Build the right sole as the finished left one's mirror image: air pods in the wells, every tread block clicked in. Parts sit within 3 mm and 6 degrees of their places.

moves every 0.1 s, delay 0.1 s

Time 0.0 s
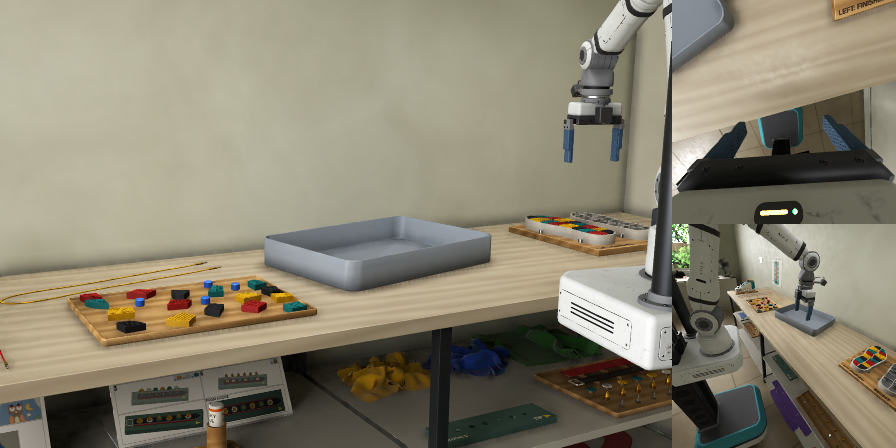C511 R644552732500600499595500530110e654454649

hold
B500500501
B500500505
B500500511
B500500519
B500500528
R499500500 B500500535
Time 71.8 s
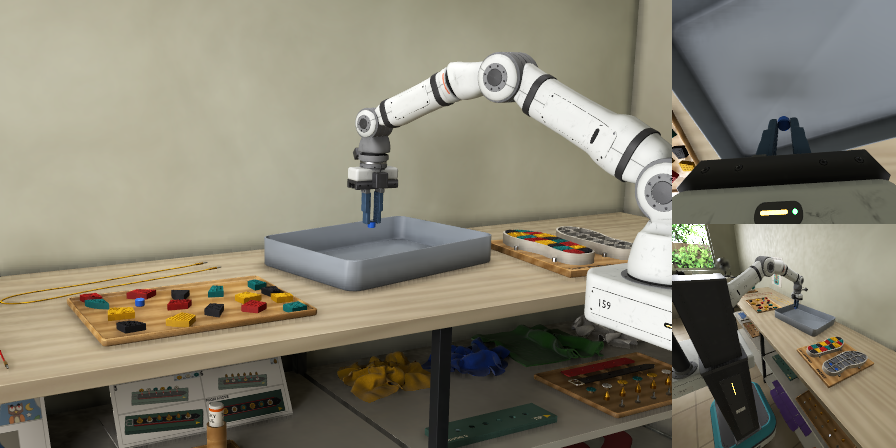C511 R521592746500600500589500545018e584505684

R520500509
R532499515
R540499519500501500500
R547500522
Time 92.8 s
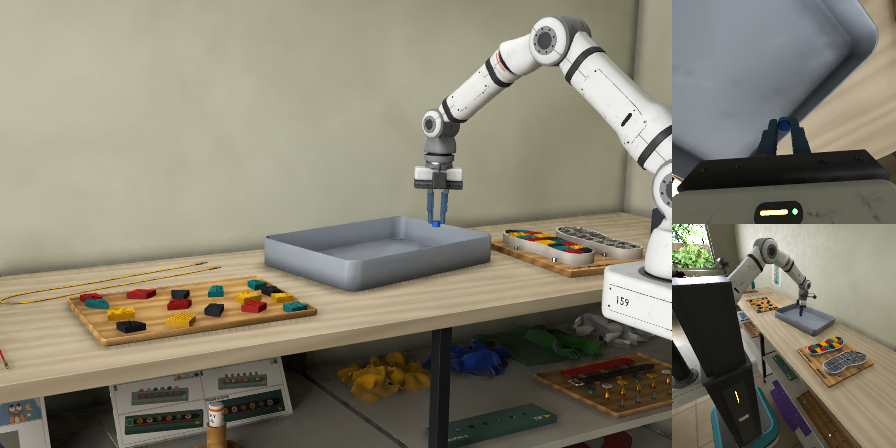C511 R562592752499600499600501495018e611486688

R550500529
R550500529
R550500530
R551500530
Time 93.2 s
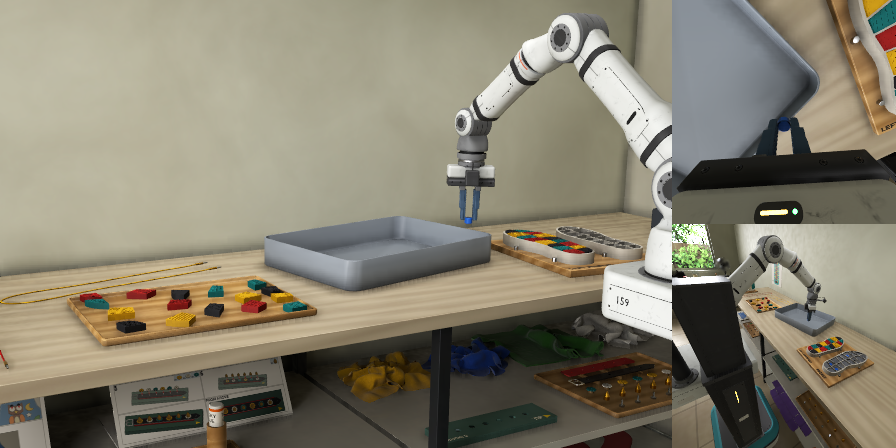C511 R583592764500600500600500495018e621485693

R550500529
R550500529500501500500
R550500530
R551500530
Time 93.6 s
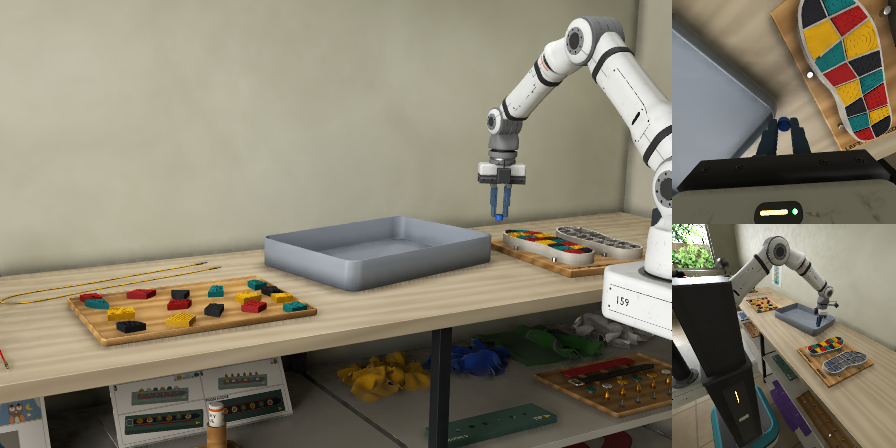C511 R604592775499600500600501495018e632487700

R550500530
R550500529
R550499529501500499500
R551500529
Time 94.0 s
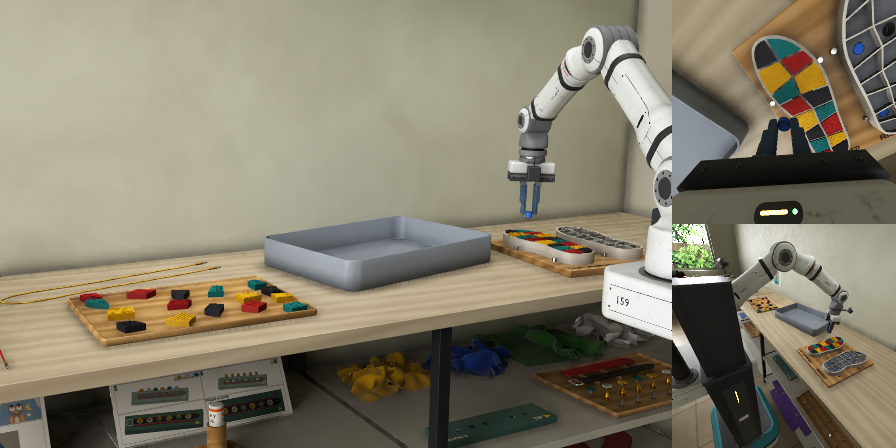C511 R625592788499600499600501494018e642491706

R550500530
R550501529
R550502529
R550507529
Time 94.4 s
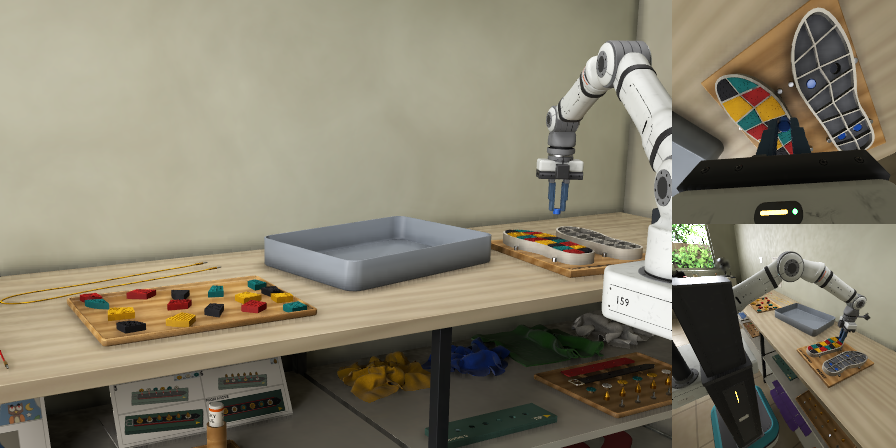C511 R646592799500600500600500494018e652499713

R547513528500501500500
R538519523
R527523516
R516522509501500499500
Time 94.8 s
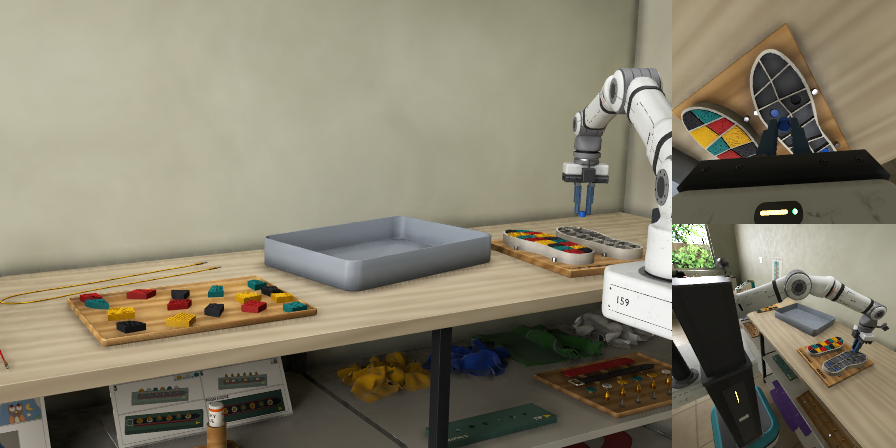C511 R665597810499600499600501493018e661514721

R508519505
R503512502
R500508501
hold
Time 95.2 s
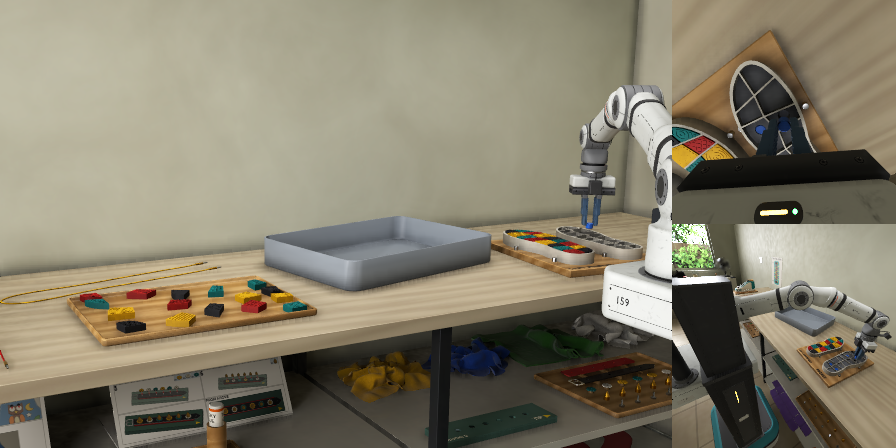C511 R670605813500600500600500493018e664522723

hold
hold
R500500499
hold
R500501500
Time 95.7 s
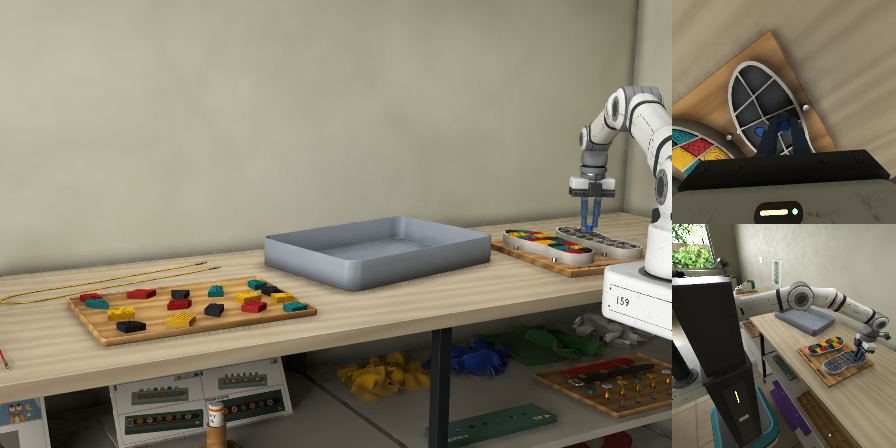C511 R670606813500600500600500493018e663522723

R499503500
R499506500
R499507499
R500507500
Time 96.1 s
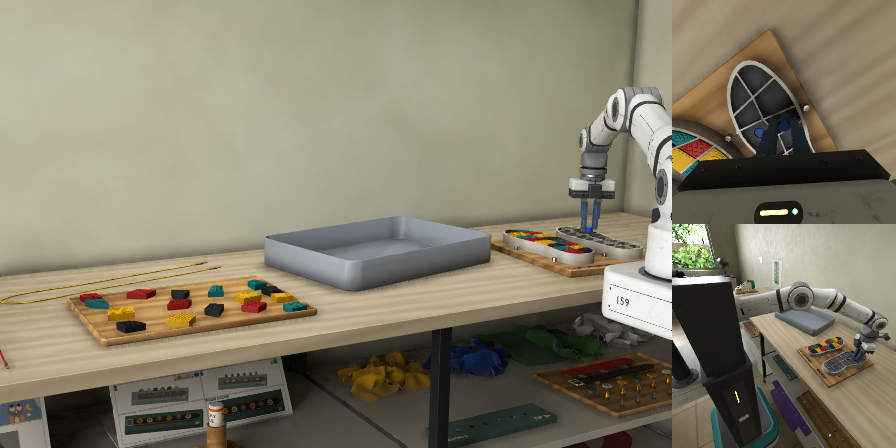C511 R669607813500600500600500493018e663522723

R500506500
R500504500
hold
hold
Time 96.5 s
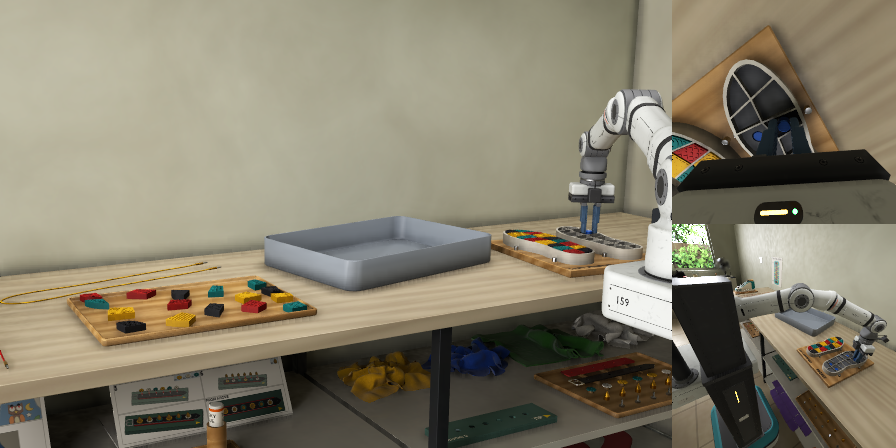C511 R669610813500600500600500493018e663523724

hold
R500500500500500500510
R500500500500500500507
hold
hold
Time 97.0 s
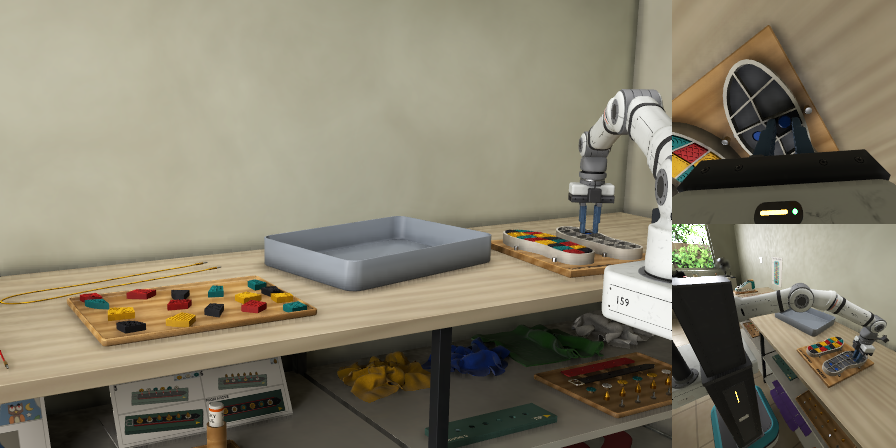C511 R669610813500600500600500493027e663523724

hold
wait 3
R499491499500500500520
R497480498
R491469493500502500500
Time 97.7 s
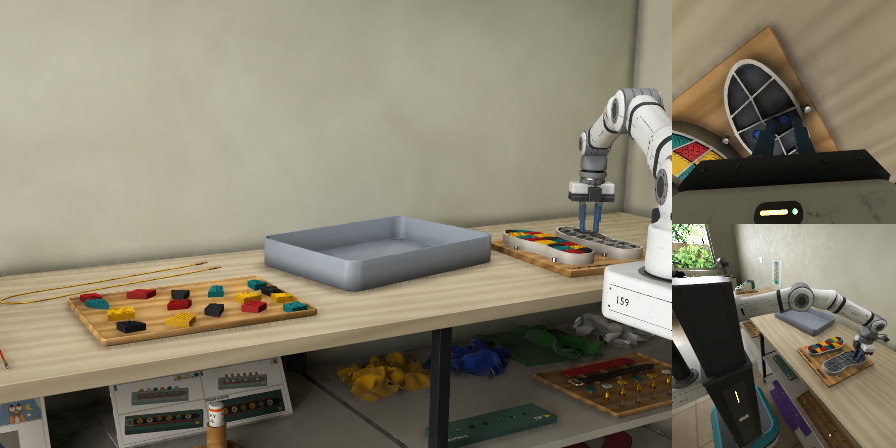C511 R669608812500600500600500493025e663523724

R485466488500504500500
R477469482500506500500
R472477477500508500500
R467486473500508501500
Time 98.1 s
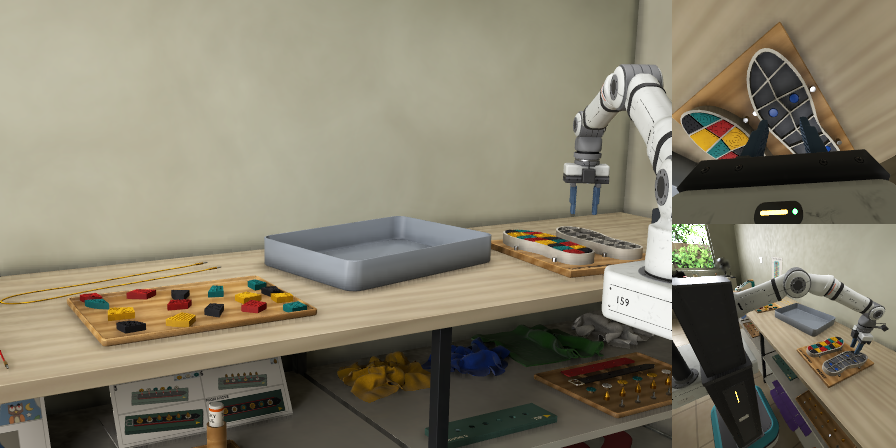C511 R662595807500600500599500487044e660510719

R468492474500508501500
R479497483499505500500
hold
hold
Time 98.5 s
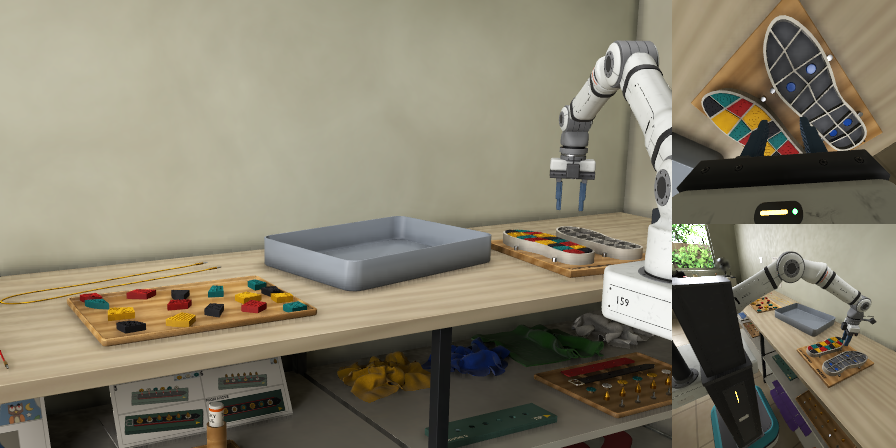C511 R652592799500600500598500478044e655498712

hold
hold
B505500500
B513500500
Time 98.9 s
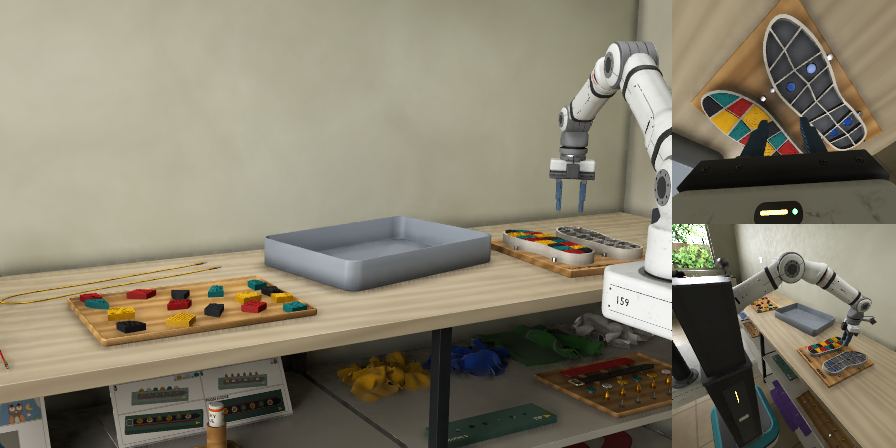C511 R652592799500600500598500478044e654498713

B522500500
R498499499 B531500500
B540500500
B547500500
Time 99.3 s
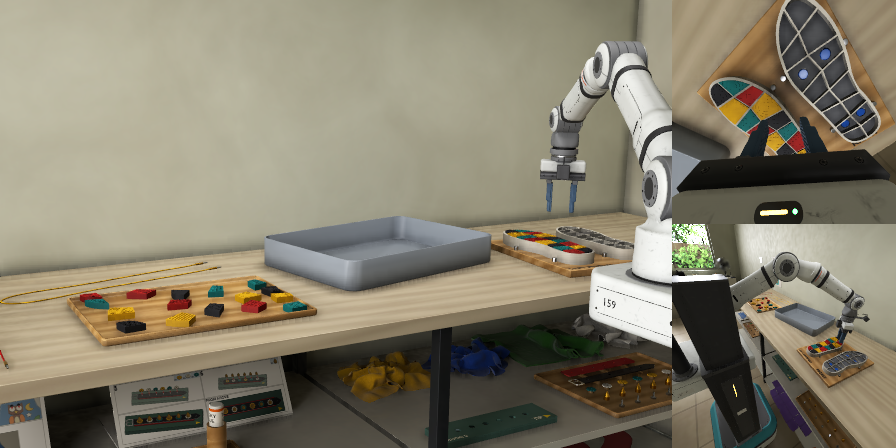C511 R641592793500600500598500478044e643498706

B553500500
B558500500
B562500500
B563500500
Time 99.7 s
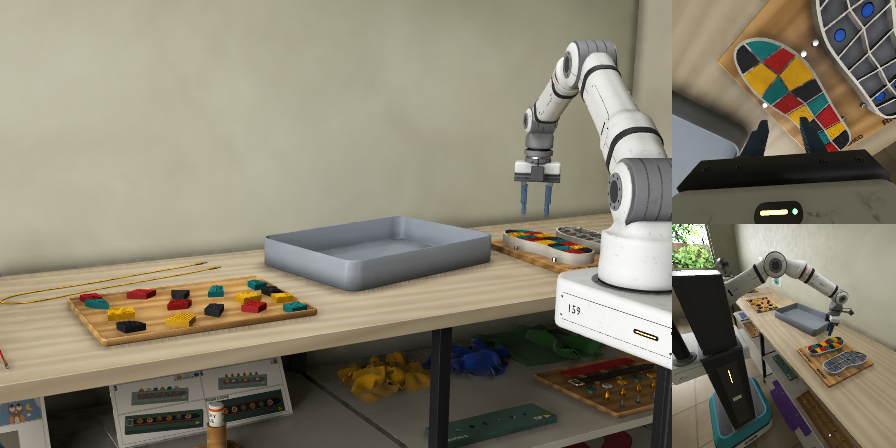C511 R623592783500600500598500478044e629498698

B563500500
B562500500
B559500500
B555500500
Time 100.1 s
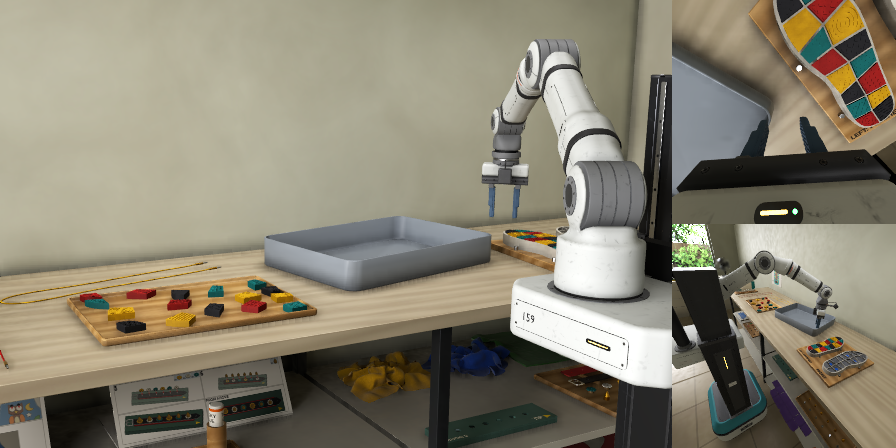C511 R601592770500600500598500478044e606498686

B549500499
B541500499
B533500499
B524500499
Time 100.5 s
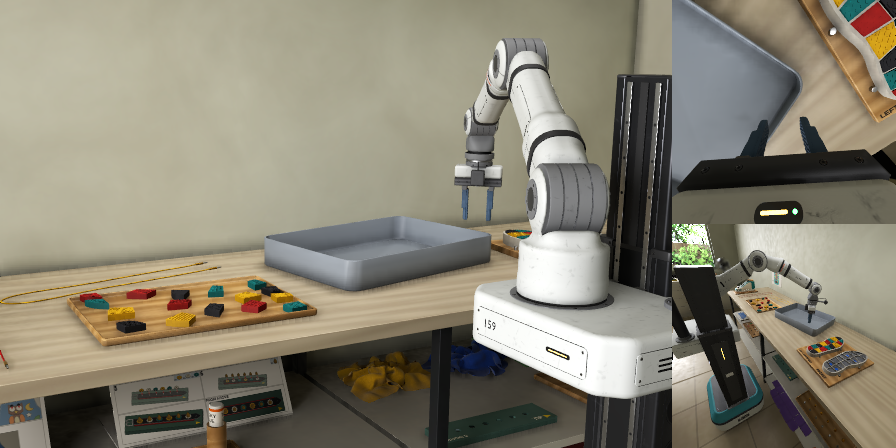C511 R584592761500600500598500478044e589498676

B515500499
hold
hold
hold
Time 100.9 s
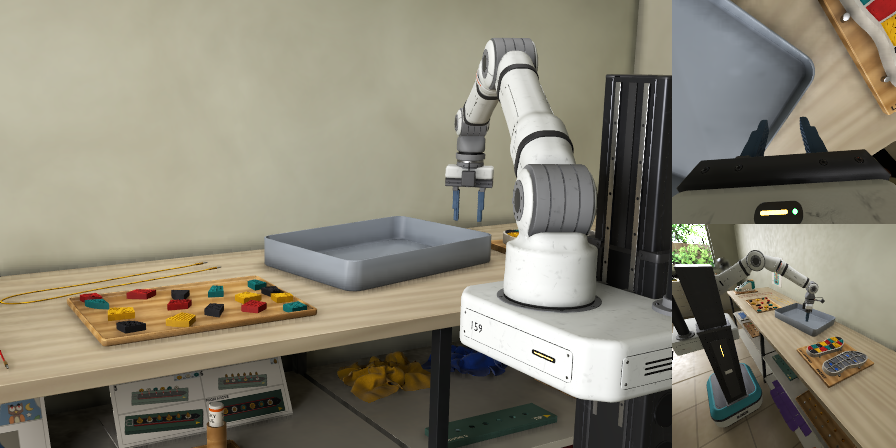C511 R580592758500600500598500478044e583498672

hold
R492499493 B500500500
R483499486500501500500
R472499478500502500500
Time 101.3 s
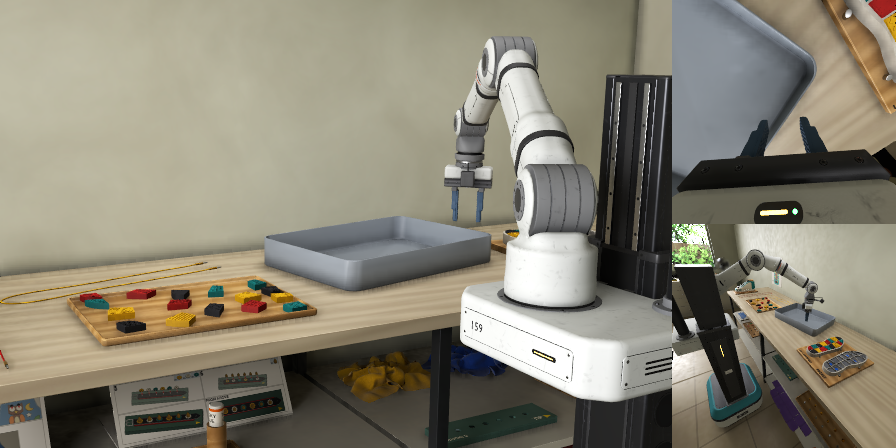C511 R577592756500600500597500478044e581496671

R465500473500503500500
R459500468500504500500
R456499465500505500500
R455499464500505500500
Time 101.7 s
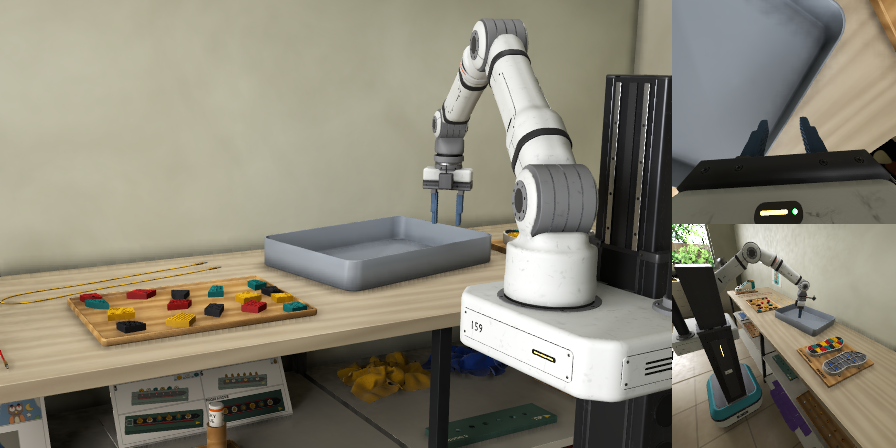C511 R561592744500600500596500472044e573487663

R455500464500505501500
R455500464499505501500
R455500464499506500500
R455500464500506500500
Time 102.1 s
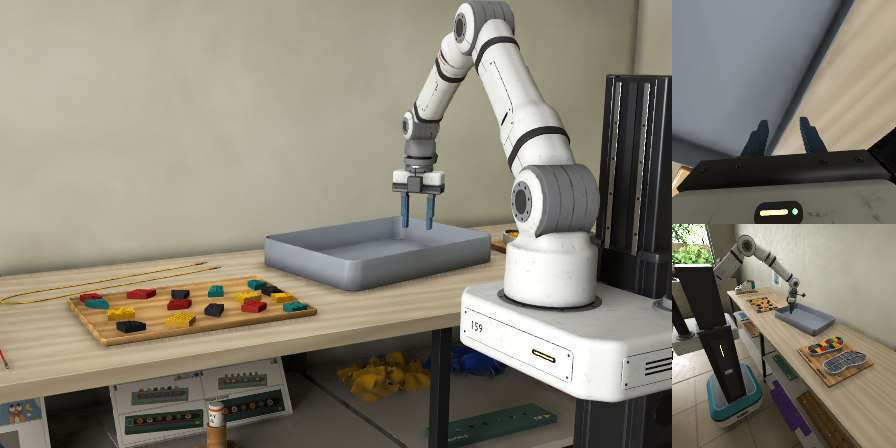C511 R545592731500600500594500466044e567482657

R455500463500505500500
R455499464500505501500
R455500464499506501500
R455500464499506501500
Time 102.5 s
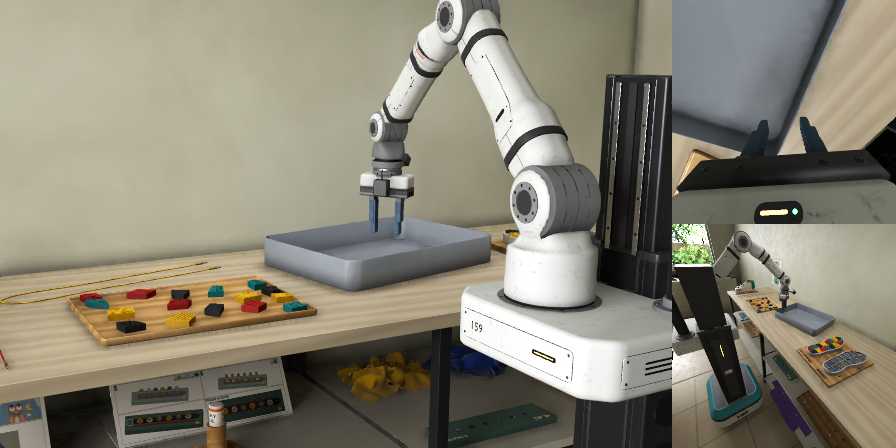C511 R526592716500600501591500459044e558478649

R455500464499505500500
R455500464500505500500
R455500464500505500500
R455500464500505501500
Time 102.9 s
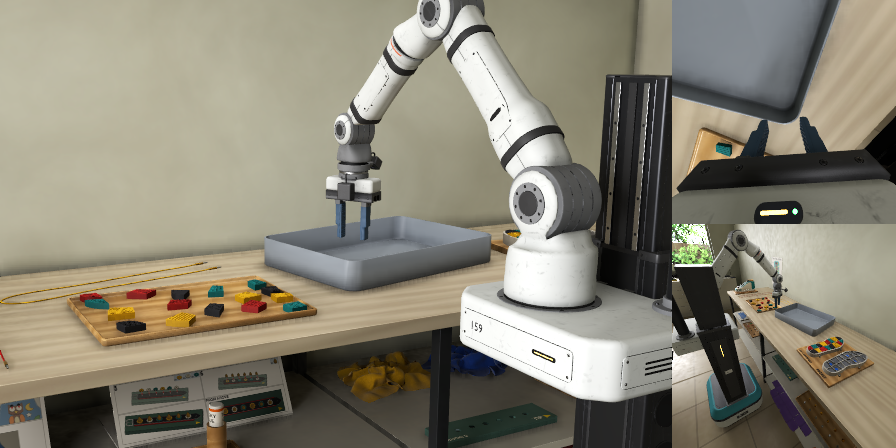C511 R505592700501600500587500451044e547476640

R455499465499505501500
R455500464499506500500
R455500464500506500500
R455500464500505500500
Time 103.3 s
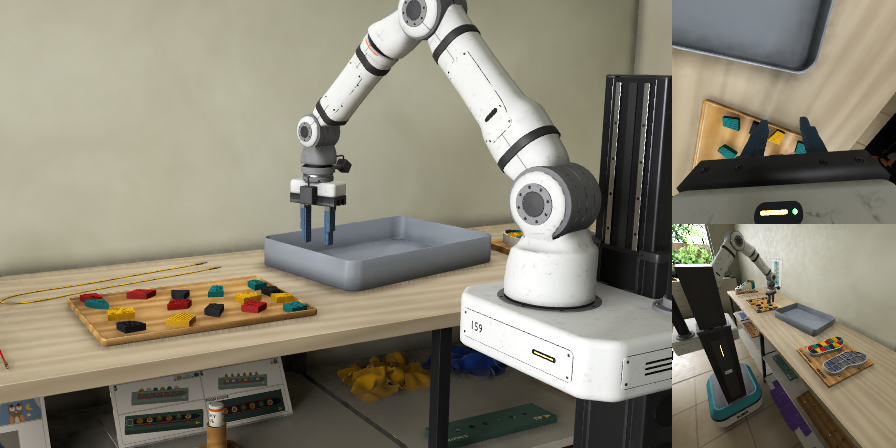C511 R488592687501600500583500445044e540476635

R455499464500505501500
R455500464499505501500
R455500464499505501500
R455500464500506500500
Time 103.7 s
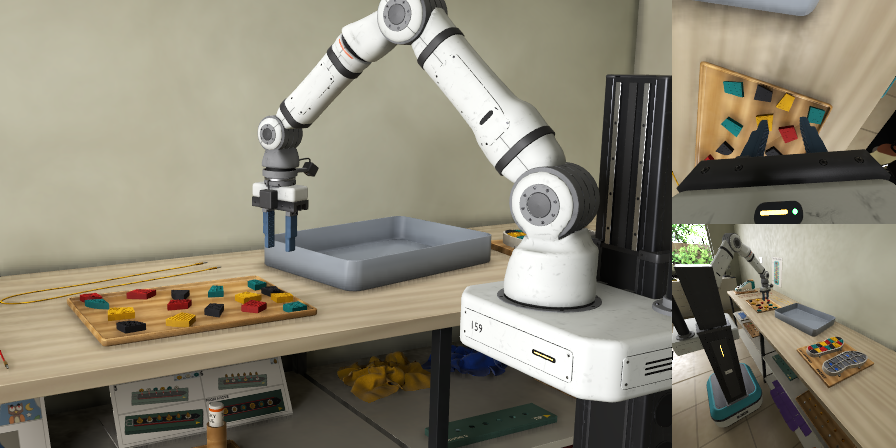C511 R467592671500600500579500438044e529479627

R455500464500506500500
R455500464500505501500
R456500465499505501500
R455500465499505500500
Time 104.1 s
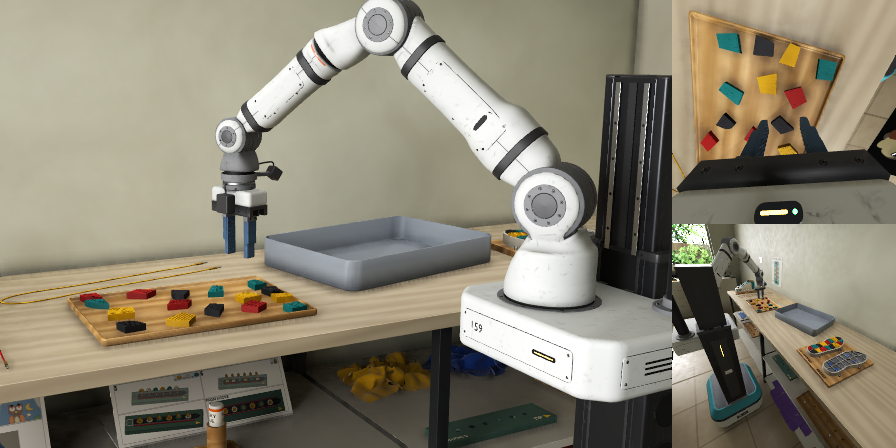C511 R451592658500600501574500433044e522483622

R455500464500506500500
R455500463500505500500
R456500464500505501500
R456502465500505501500
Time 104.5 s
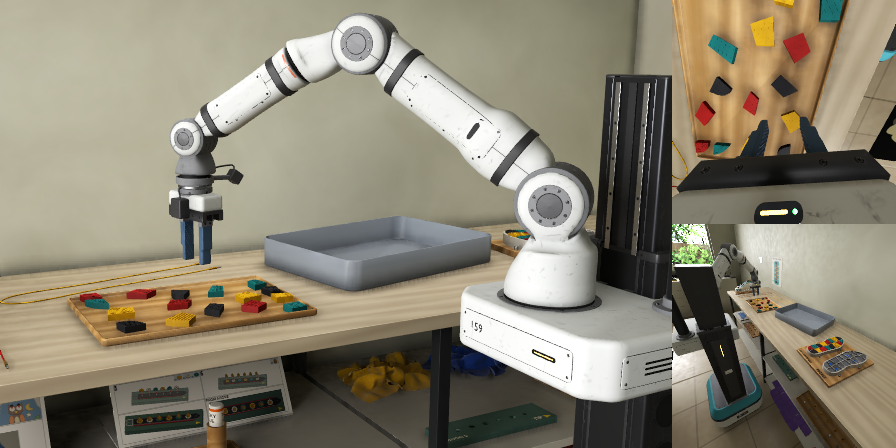C511 R432592644501600500569500427044e511491615

R456505464500506501500
R456511465499506500500
R459517468499505500500
R468524475500505501500
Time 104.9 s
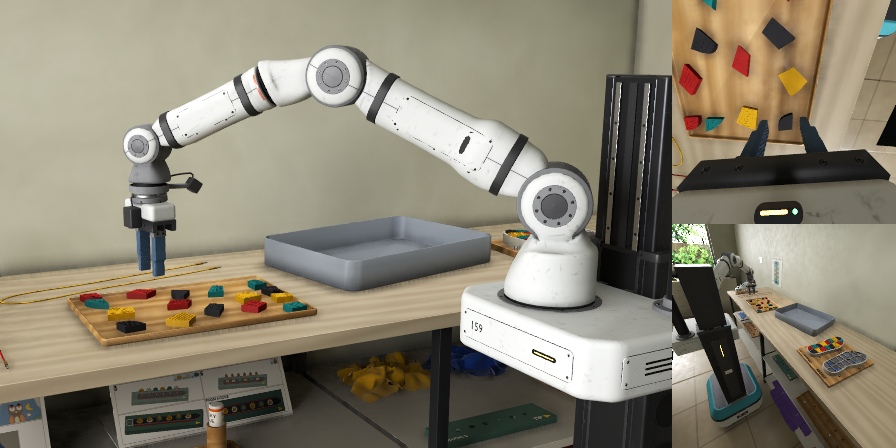C511 R414595630501600500562499422044e501504609

R479527483500505501500
R489524491500504501500
R494520497500503500500
R498513499
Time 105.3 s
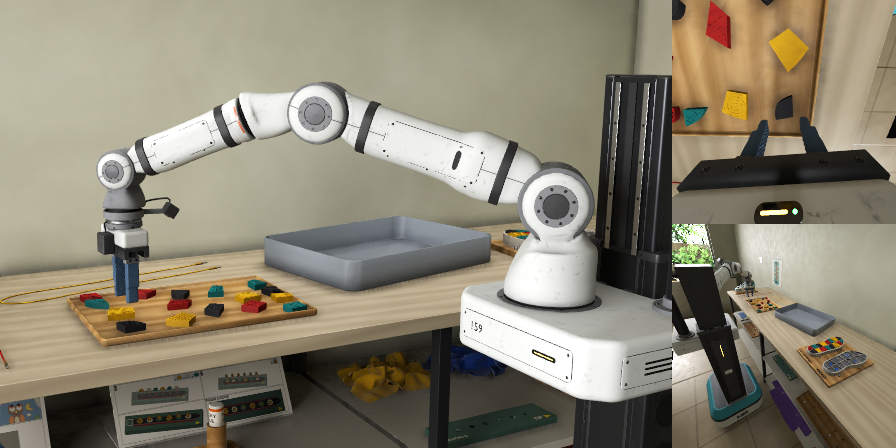C511 R406605623501600500557500418044e493518605

R500508499500501501500
R500503500
hold
hold
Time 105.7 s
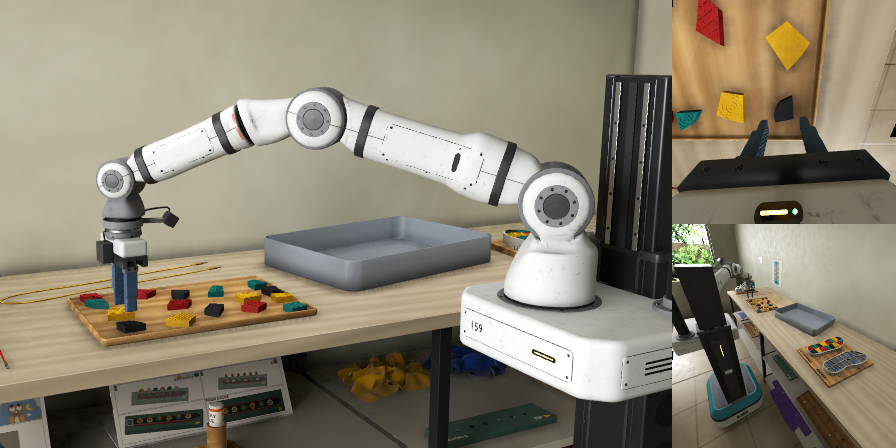C511 R406609623500600500556500417044e492521605

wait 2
R501507500
R501515501
R500519501
R500517501
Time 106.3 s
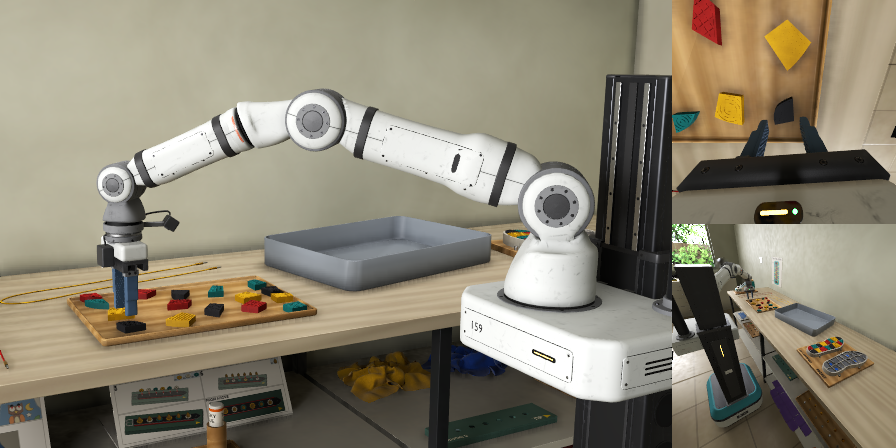C511 R406612623500600500556500417044e492523605

R500512500
R500507500
R500503500
hold
